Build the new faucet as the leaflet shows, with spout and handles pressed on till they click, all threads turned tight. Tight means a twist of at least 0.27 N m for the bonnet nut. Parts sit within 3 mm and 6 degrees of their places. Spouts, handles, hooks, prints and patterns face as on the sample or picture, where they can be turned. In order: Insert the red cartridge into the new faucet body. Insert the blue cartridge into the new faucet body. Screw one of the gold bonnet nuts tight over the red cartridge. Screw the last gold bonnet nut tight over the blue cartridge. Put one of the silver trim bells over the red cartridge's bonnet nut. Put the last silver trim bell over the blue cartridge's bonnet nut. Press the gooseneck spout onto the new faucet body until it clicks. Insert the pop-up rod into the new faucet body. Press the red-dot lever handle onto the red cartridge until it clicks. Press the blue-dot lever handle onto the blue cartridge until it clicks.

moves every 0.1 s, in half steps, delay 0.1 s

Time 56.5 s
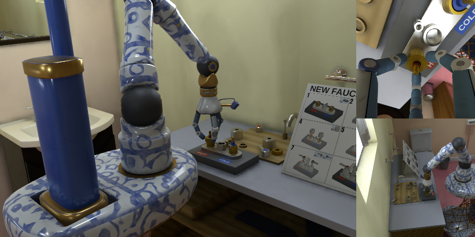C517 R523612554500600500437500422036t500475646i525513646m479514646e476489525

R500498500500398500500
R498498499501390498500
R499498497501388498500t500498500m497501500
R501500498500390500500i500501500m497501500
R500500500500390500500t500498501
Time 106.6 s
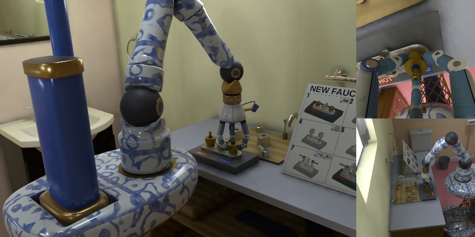C517 R541615535500600500487500401031t500477646i522510646m481514646e493488518

R501502498500512500500
R501502498499508502500i470489484m523482486
R501502498499508502500
R501502498500510500500
R500502500500510500500i470490484
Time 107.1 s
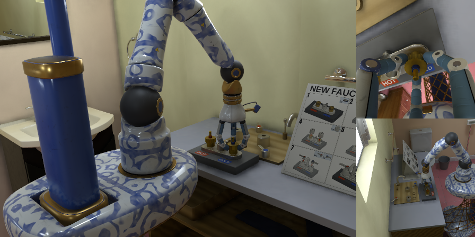C517 R541615535500600500479500402031t500477646i522510646m481513646e492488519

R500502500500510500500
R501502498500510500500i469491484m522481486
R500500500500498500500
hold
hold
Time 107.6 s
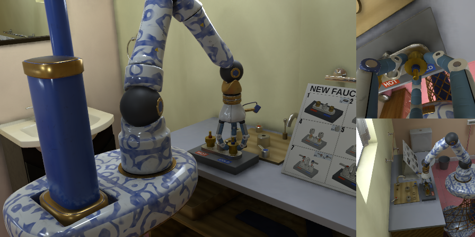C517 R541615535500600500478500403031t500477646i521511646m481513646e492488519

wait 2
Rt500513495i481493492m514488493
Rt500502499i496499499m503498499
R500500500t500499500i501500500m499500500
Rt500499500i501501500m499500500
Rt500498500m498500500
Rt500498500i501502500m498500500
Rt500495500i504504500m495502500
Rm495501500
Ri502502499
